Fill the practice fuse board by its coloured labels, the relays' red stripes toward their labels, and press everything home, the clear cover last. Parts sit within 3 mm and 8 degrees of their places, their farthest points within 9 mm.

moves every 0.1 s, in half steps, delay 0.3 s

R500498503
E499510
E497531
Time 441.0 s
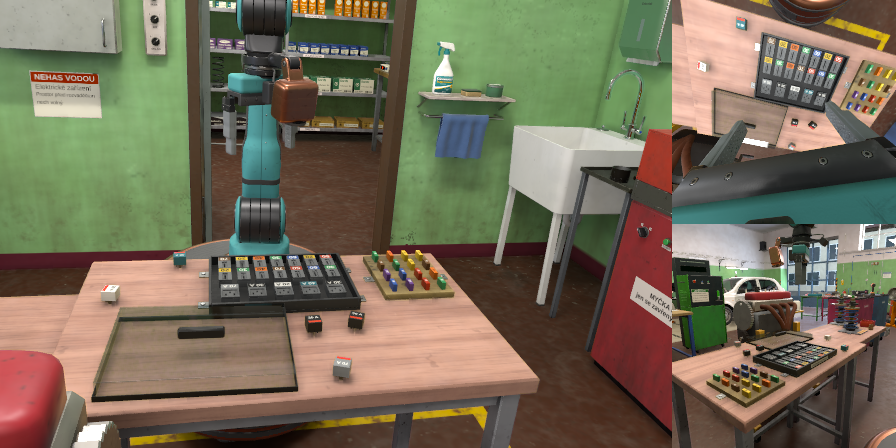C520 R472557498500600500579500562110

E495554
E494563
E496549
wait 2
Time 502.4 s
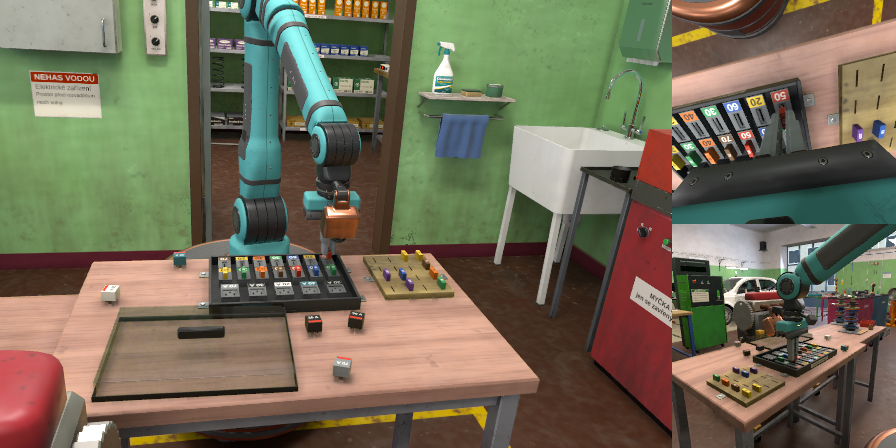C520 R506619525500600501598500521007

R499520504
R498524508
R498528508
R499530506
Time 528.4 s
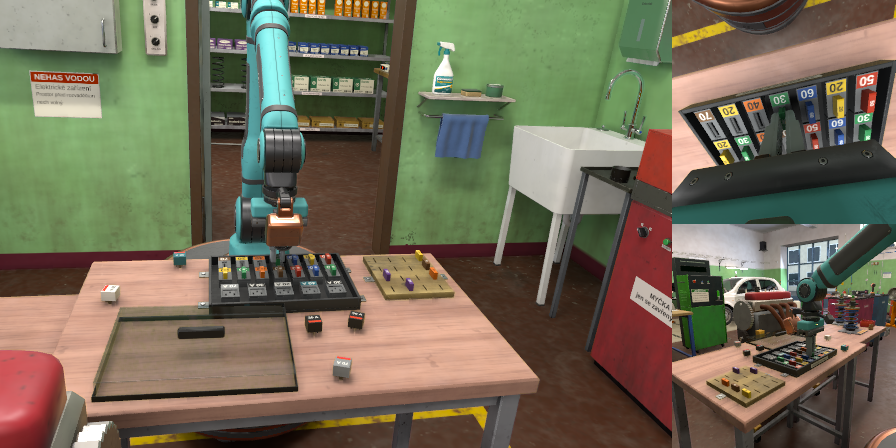C520 R479622520500600500598500521007

hold
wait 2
R500496502500500500515
hold
hold
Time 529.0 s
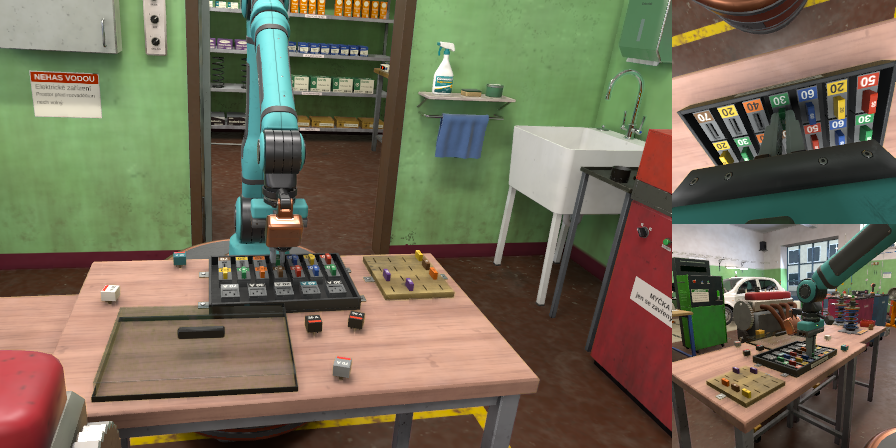C520 R479622520500600501598500521007

hold
R500494502
R502480502
R510462502
R541450500
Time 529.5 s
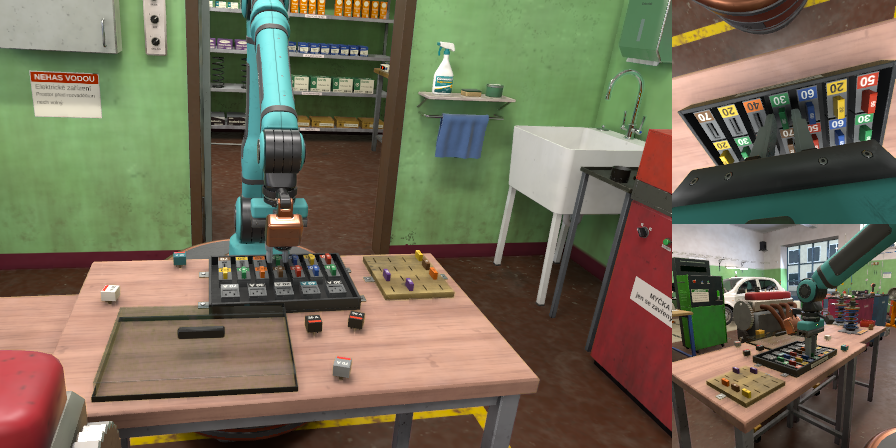C520 R479621520500600501598500521022

R576448500
R608460500
R628474502
R638488502
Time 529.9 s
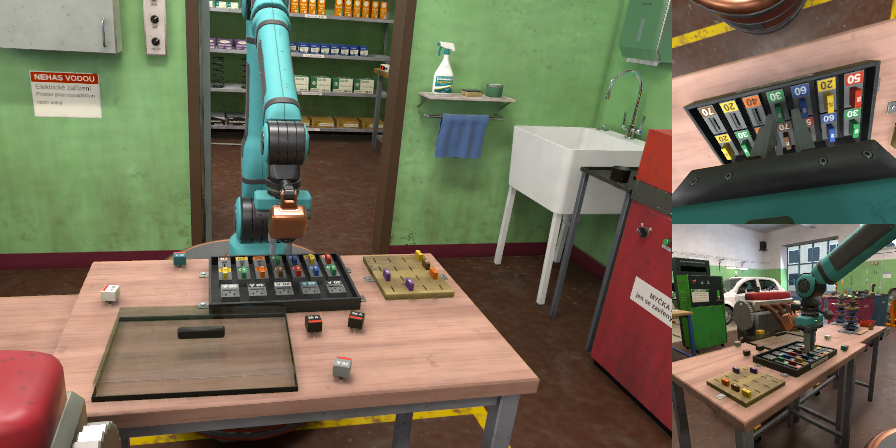C520 R484615519500600500598500520022

R643494501
R643498501
R643498501
R643498501
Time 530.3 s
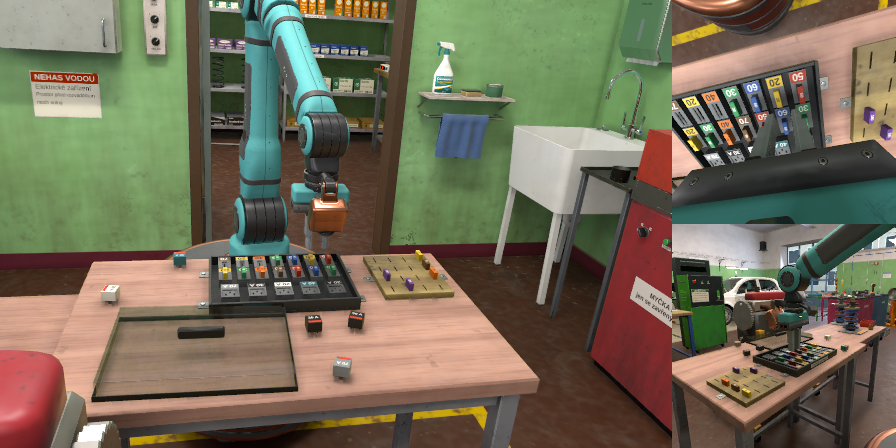C520 R505612519499600500598501521022

R643500501
R643500501
R643502501498500498500
R643506501
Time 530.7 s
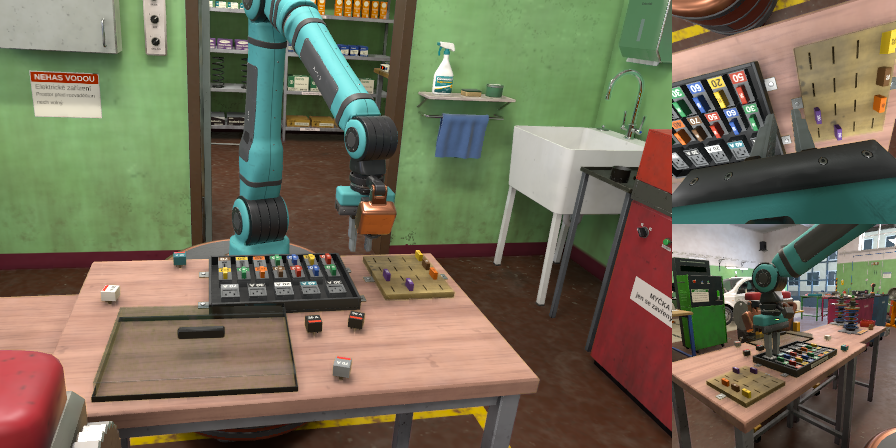C520 R527612519499600500598501521022

R636516502
R616534502
R589550502
R555554501
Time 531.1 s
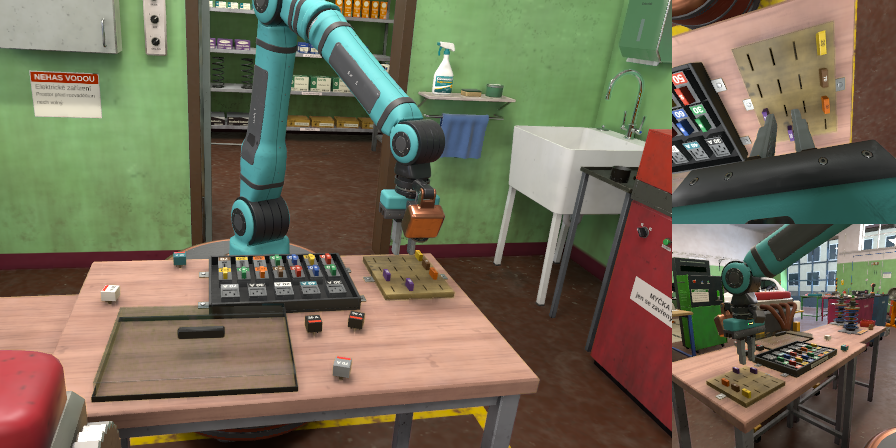C520 R550613519499600500598501521022

R527548499
R508530500
hold
hold
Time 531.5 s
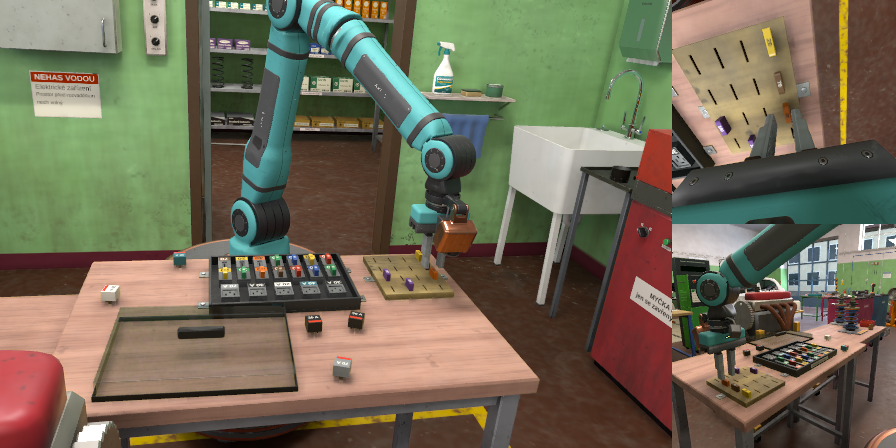C520 R561621519499600500598501521022

hold
hold
R498498502500500498478
hold
hold
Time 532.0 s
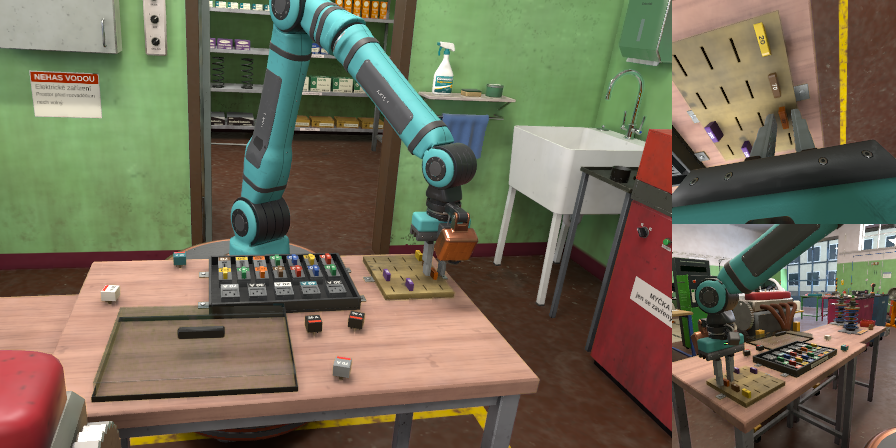C520 R562623519500600500598500521022

hold
R500486500
R498466502
R477446501
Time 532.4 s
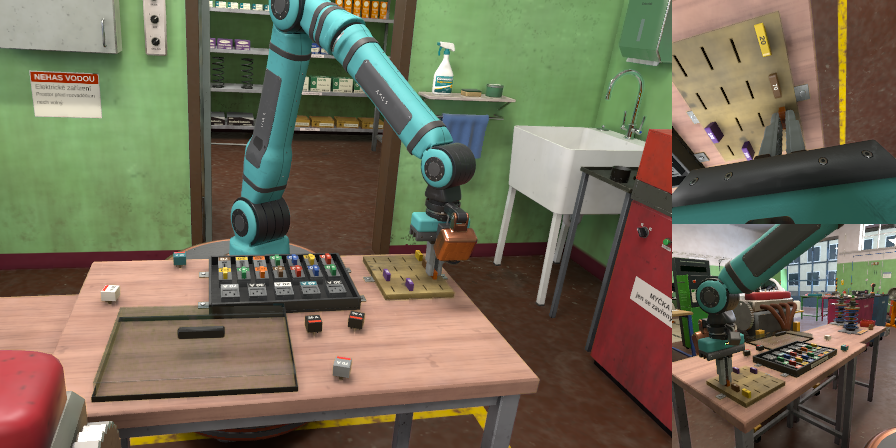C520 R561623519500600500598500521007

R443434500
R404438498
R376454498
R359474499
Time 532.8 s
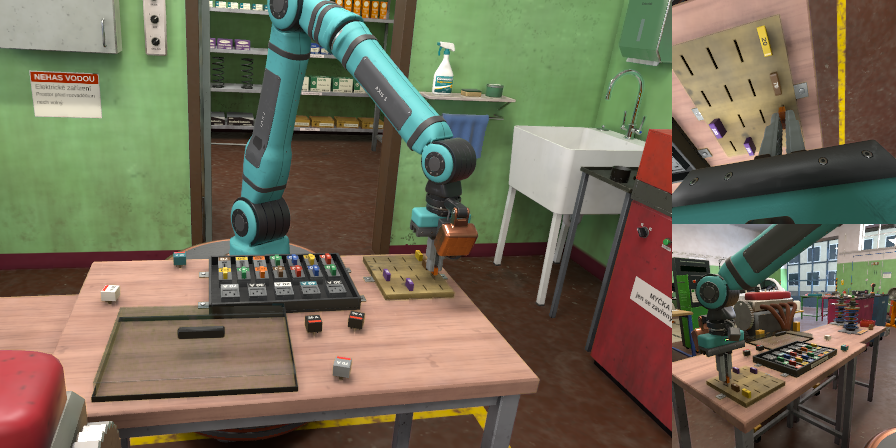C520 R560618519501600500598499521007

R351488498500500502500
R347494499
R347496499
R347498499
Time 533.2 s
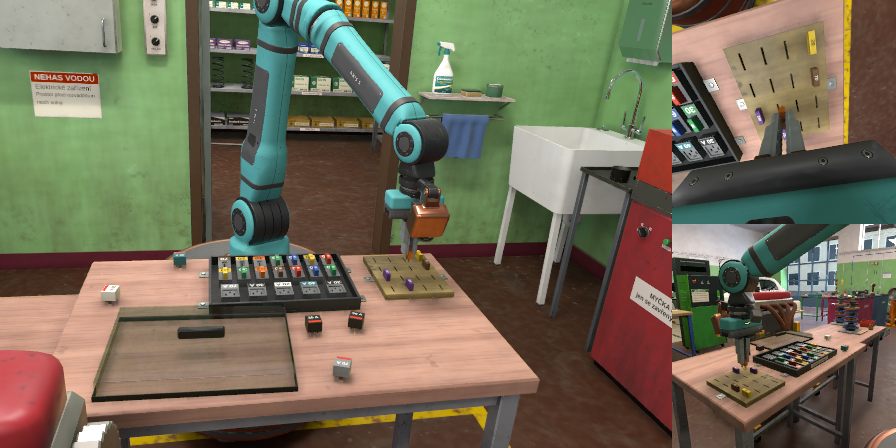C520 R541611519501600500598499521007

R347498499
R347498499
R347498499
R347500499
